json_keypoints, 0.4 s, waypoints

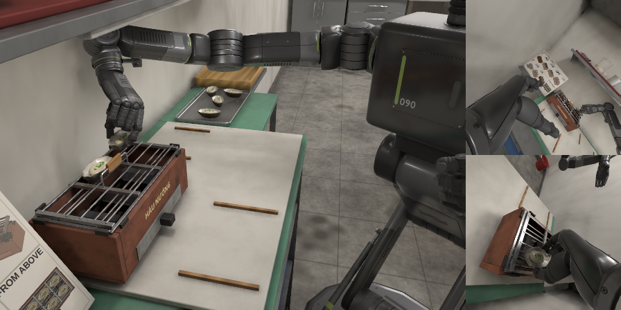R 582 -424 1024, 41 6 -91, -28 96 -6, 26, tips 16 19 124, 15 74 125, 6 45 62, -10 42 56, -22 42 51. L 447 199 1203, 8 -97 -23, -99 -10 8, 96, tips 15 12 123, 21 -106 124, 4 -106 125, -13 -107 122, -28 -104 102. Base. Camera 873 316 1397, -56 -67 -49, -77 64 -1
{"right": {"points": [532.6, -431.2, 1133.2, 588.4, -446.3, 1025.6, 575.7, -402.3, 1022.6], "thumb": [15.7, 18.6, 124.4], "index": [15.4, 74.1, 125.3], "middle": [6.2, 44.9, 62.5], "ring": [-10.4, 42.5, 56.1], "little": [-21.9, 42.1, 51.0]}, "left": {"points": [437.7, 315.8, 1230.8, 390.0, 193.6, 1207.2, 505.0, 205.4, 1198.4], "thumb": [15.0, 12.0, 123.1], "index": [21.1, -105.7, 124.2], "middle": [4.0, -106.2, 125.3], "ring": [-12.6, -106.9, 121.5], "little": [-28.2, -104.4, 102.2]}, "base": [0.0, 0.0, 0.000]}

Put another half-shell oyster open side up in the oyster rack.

{"right": {"points": [532.1, -431.6, 1119.3, 586.0, -440.1, 1011.3, 577.1, -409.4, 1009.2], "thumb": [15.7, 19.6, 124.4], "index": [15.4, 73.1, 125.3], "middle": [6.2, 44.9, 62.4], "ring": [-10.6, 42.7, 55.8], "little": [-21.3, 41.3, 51.2]}, "left": {"points": [437.3, 315.8, 1231.0, 389.5, 193.6, 1207.4, 504.6, 205.4, 1198.6], "index": [21.1, -105.6, 124.2]}}
